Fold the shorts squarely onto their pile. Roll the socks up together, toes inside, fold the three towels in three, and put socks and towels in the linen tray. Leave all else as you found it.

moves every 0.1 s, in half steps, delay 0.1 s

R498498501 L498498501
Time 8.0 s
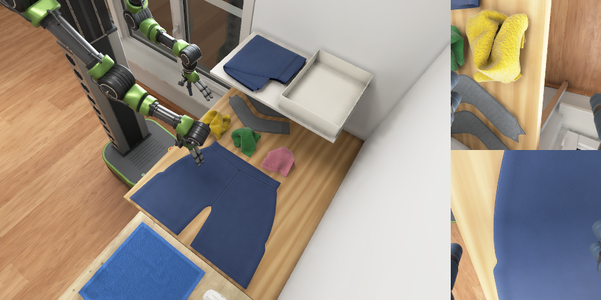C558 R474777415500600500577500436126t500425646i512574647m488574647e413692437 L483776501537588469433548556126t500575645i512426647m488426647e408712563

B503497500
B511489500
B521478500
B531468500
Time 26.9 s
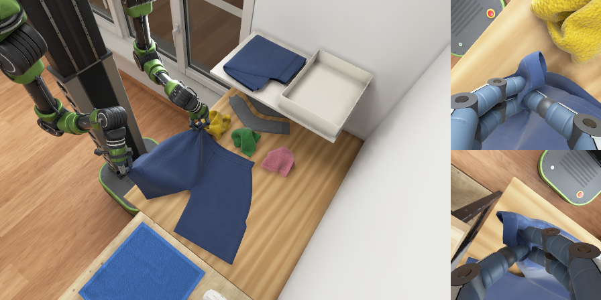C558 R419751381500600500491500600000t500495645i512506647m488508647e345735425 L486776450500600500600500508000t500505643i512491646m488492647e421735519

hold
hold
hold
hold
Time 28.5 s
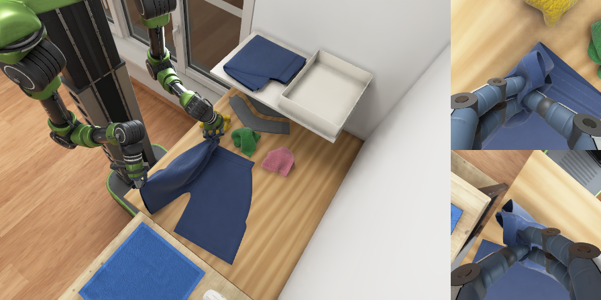C558 R433750369501600500491500600000t500495645i512506647m488508647e360735412 L500775437500600500600500508000t500505643i512491646m488492647e436735507

hold
hold
hold
hold
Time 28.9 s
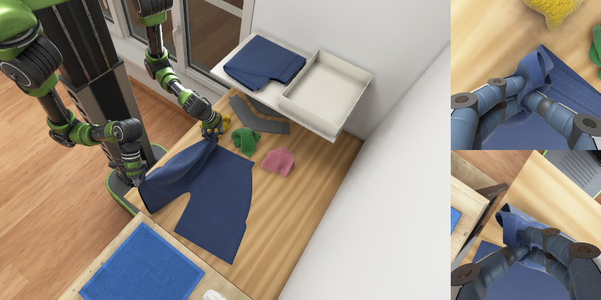C558 R435751368500600500491500600000t500495645i512506647m488508647e361735412 L501776436500600500600500508000t500505643i512491646m488492647e436735506

hold
hold
hold
hold
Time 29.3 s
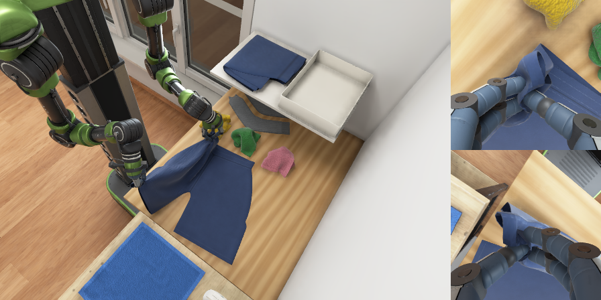C558 R434750369501600500491500600000t500495645i512506647m488508647e361735412 L501775437500600500600500508000t500505643i512491646m488492647e436735506

hold
hold
hold
hold
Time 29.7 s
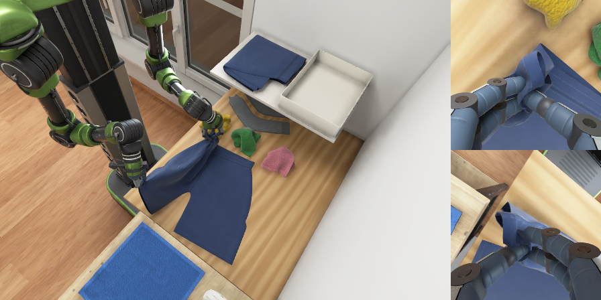C558 R434751368500600500491500600000t500495645i512506647m488508647e361735412 L501776437500600500600500508000t500505643i512491646m488492647e436735506

hold
hold
hold
hold
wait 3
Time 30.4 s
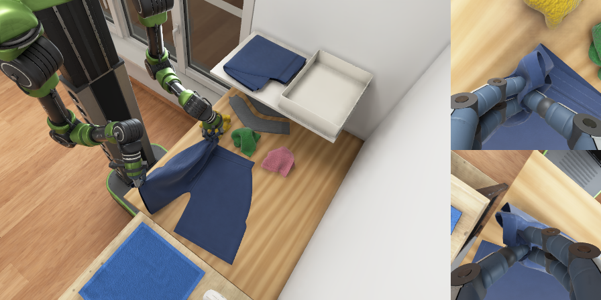C558 R434751368500600500491500600000t500495645i512506647m488508647e361735412 L501776437500600500600500508000t500505643i512491646m488492647e436735506

R504496495 L498496501
R514494488500498500500 L497494499
R528492477500496500500 L498492497500502500500
R539492471500494500500 L499492494
R546490467500492500500 L501490493500504500500
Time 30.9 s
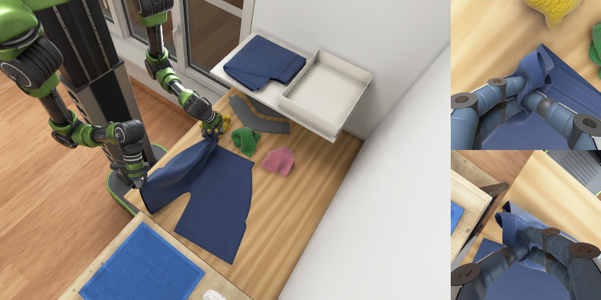C558 R437750366500600500490500599000t500495645i512506647m488508647e366736410 L501775436500600500600500508000t500505643i512491646m488492647e437735505

R547492466500492500500 L502490492
R548492463499492498500 L505490493
R549492465499492498500 L505492493500502500500
R549494465499492498500 L507494492500504500500
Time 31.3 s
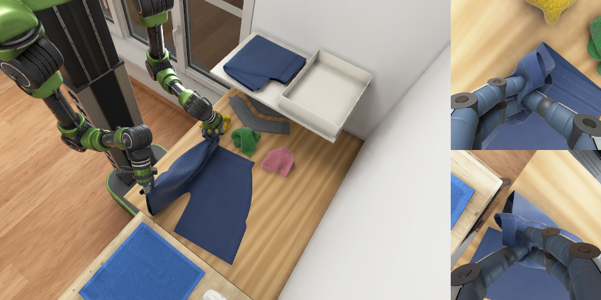C558 R446749360500600501485500599000t500495645i512506647m488508647e375737406 L502773435500600500600500506000t500505643i512491646m488492647e438735504

R547496466 L507494492
R547496466500494500500 L508494491
R549496465500492500500 L508496491500502500500
R549498465499492498500 L510496490500504500500
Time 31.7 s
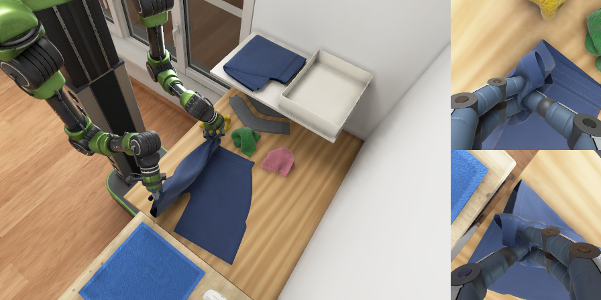C558 R455748354500600501481499598000t500495645i512506647m488508647e384736402 L503773433500600500600500505000t500505643i512491646m488492646e439736502

R550498467499492498500 L511498491
R548500468499492498500 L513498490499504503500
R551502469500492500500 L515500489501504506500
R549506470500492500500 L518502487502504508500
